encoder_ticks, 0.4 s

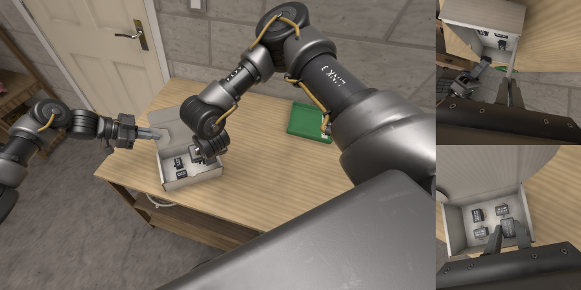R joints 94 14 -121 119 -70 -34 19, 488 -147 98, 42 -4 -91, -9 -100 1, 27. L joints 64 14 -61 56 -67 22 25, 598 -15 155, -13 -86 -49, 99 -15 1, 5. Torso joints 780. Base. Head -24 53. Camera 117 -29 668, 55 -25 -80, -41 -91 0
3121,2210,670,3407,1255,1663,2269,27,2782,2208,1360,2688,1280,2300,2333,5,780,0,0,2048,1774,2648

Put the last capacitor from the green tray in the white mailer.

3025,2185,660,3317,1290,1600,2212,18,2783,2206,1356,2683,1277,2299,2334,0,778,0,0,2048,1774,2648
